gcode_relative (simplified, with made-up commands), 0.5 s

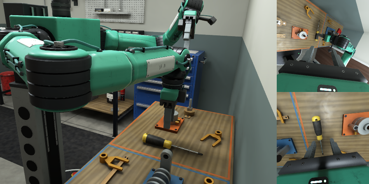R 544 -148 90, 0 0 -100, 6 100 0, 46. L 559 73 326, 0 -71 -70, 0 -70 71, 58. Base. Camera 615 -777 398, -26 91 -32, 96 29 4

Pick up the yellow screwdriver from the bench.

T1 G91 G1 X4.7 Y-14.5 Z-52.9 A0.4 B0.0 C-2.3 S39.9
